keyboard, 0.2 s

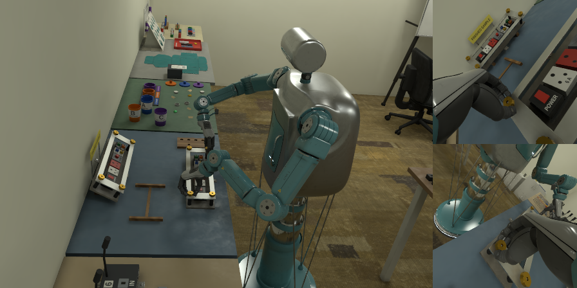R 45 953 1653, 0 100 0, 32 0 -95, 22, tips 15 26 124, 24 62 126, 7 63 126. L -21 953 1281, 0 100 0, 98 0 -19, 21, tips 15 -25 124, 22 -62 125, 4 -60 126. Base. Camera 1023, 4 49 87, 100 -9 0

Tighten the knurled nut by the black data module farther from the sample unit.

R> k1 x18 thumb 3 21 -6 index -1 -10 -3 middle -1 -10 -5 L> e1 x18 thumb 2 -19 -6 index -1 15 -5 middle 0 0 -3
